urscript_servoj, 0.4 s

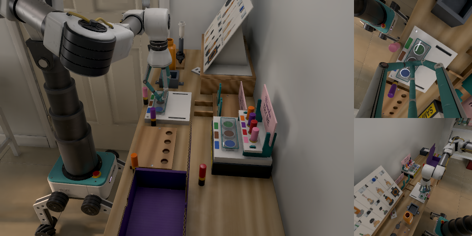R joints 79 39 -101 128 71 -82 90, 426 -69 886, 1 0 -100, 100 2 1, 0, tips 0 -6 198, 4 1 198, -4 0 198. Torso joints 417. Base. Camera 572 -964 1486, -8 79 -61, 99 10 1
servoj([1.3799, 0.6776, -1.7560, 2.2328, 1.2413, -1.4276, 1.5779])
rq_move(255)
set_thumb([0.000, -0.006, 0.198])
set_index([0.004, 0.001, 0.198])
set_middle([-0.004, 0.000, 0.198])
set_torso([0.417])
set_base([0.000, 0.000, 0.0000])

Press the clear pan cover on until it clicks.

servoj([1.3884, 0.6817, -1.7488, 2.2449, 1.2614, -1.4354, 1.5726])
set_thumb([0.000, -0.004, 0.199])
set_index([0.003, 0.002, 0.199])
set_middle([-0.003, 0.002, 0.199])
set_torso([0.416])
set_base([0.000, 0.000, 0.0001])
